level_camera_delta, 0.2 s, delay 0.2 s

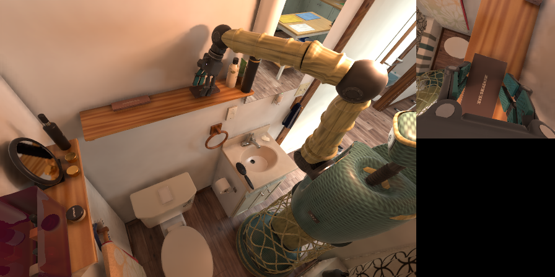R 28 557 742, -27 95 -14, -46 -1 89, 69. Camera 1720, 8 78 62, 99 -10 0

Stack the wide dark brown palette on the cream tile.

R503488438500501500490
